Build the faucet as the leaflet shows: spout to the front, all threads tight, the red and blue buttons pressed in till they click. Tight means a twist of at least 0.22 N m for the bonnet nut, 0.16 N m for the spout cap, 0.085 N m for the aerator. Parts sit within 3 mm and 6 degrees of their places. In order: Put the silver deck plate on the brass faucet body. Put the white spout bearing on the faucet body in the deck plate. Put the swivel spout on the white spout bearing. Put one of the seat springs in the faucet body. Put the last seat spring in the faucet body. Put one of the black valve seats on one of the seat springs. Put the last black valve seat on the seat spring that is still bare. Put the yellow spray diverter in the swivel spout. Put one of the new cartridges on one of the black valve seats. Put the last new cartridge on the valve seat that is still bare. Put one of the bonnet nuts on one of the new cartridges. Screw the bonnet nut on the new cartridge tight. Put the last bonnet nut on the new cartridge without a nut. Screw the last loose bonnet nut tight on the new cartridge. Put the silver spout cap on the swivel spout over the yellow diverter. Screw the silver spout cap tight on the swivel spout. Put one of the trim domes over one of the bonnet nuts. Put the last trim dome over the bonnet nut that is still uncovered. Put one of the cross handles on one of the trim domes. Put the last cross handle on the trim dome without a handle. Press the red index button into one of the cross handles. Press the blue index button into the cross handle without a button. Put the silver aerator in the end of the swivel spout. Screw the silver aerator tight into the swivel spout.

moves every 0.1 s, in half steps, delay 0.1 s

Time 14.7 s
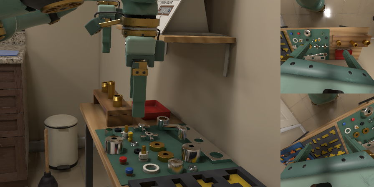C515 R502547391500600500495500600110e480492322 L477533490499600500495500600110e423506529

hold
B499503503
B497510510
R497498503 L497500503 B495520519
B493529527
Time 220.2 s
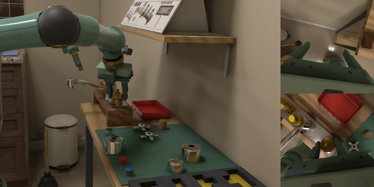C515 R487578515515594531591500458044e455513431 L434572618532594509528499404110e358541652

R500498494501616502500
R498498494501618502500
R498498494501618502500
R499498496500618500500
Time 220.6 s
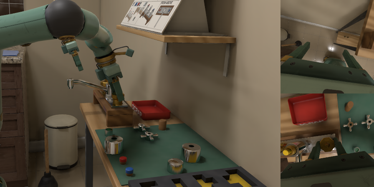C515 R487578514533594509526500403043e457509440 L434572618532594509528499404110e358541652

R499498496500618500500
R497498497502608499500
R497498497500592500515e504502549
R498498499500562500514
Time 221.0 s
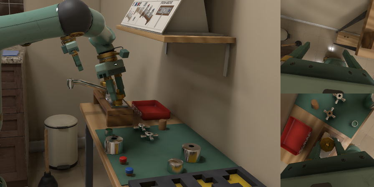C515 R487578513528594481443500418042e460509454 L434572618532594509528499404110e358541652

R498498501501526498500
R498498501502490499500
R500498500500462500500
R502498501499428498500
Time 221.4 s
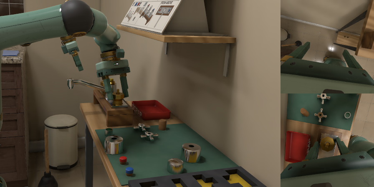C515 R487578513523594475426500433056e460509458 L434572618532594509528499404110e358541652

R501500502500398500500
R501500502500386500500
R499500504500384500500
R497498505500384500500e486508429
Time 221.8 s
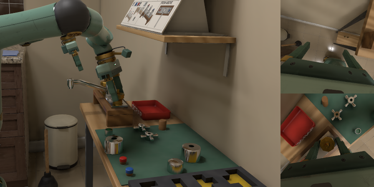C515 R487578513534594495486500401056e459508447 L434572618533594509528499404110e358541652

R497498505502384499500
R497500503502382499500
R495500504500384500500
R497500503500396500500
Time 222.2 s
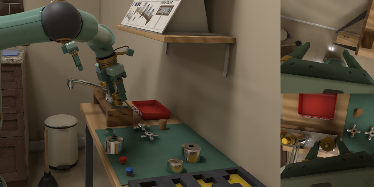C515 R486578514525594524569500428056e456511433 L434572618533594509528499404110e358541652

R497498503502410499460
R496498501502436499460
R498498501500468500460
R498498501500508500490e498490501
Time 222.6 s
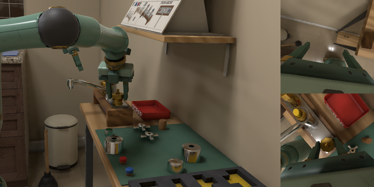C515 R486578515505594534599500486045e455514431 L434572618532594509528499404110e358541652

R500500500500542500490
R501500498501576502490
R501500498501600502500
R501500496501612502500
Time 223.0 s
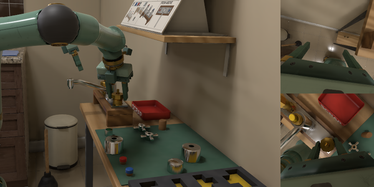C515 R486578515511594533595500468045e455512431 L434572617533594509528499404110e358541651

R501498496501616502500
R498498494501618502500
R498498494500618500500
R496498495500618500500
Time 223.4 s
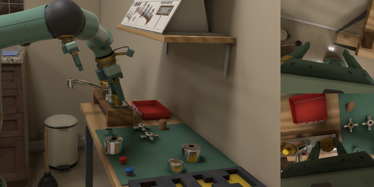C515 R487578514533594510528500404045e457509440 L434572618532594509528499404110e358541652

R496498495500618500500e510490576
R495498497501610502500
R495498497500596500500
R496498499500566500500
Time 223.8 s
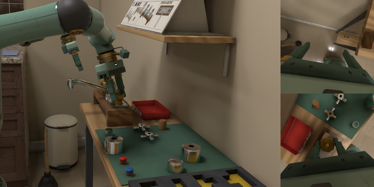C515 R487578513528594482445500417045e459507454 L434572618532594509528499404110e358541652

R496498501500538500500
R496498501500518500500
hold
hold
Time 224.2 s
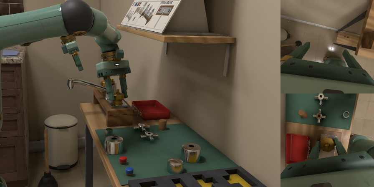C515 R487579512521594473420501440045e460509459 L434572617532594509528499404110e358541651

R498498501500500500500
hold
hold
hold
R498498501
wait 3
R498498501500498500514
R499496502498492501511
R499496502498476501500
